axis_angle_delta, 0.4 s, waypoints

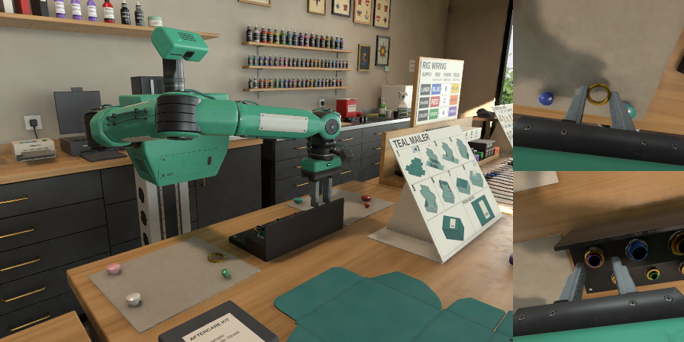R 585 161 942, -1 0 -100, 2 -100 0, 40. L 432 319 898, 0 -1 -100, 2 -100 1, 34. Base. Camera 1181 -541 1250, -76 61 -24, 63 78 -2

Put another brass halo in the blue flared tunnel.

right position: -1.2 -11.5 2.5; rotation: -0.24 -0.94 -0.24 0.1; gripper: 5.2
left position: 6.0 -8.6 4.0; rotation: 0.21 0.97 0.10 0.1; gripper: 2.4
base: 0.0 0.0 0.0
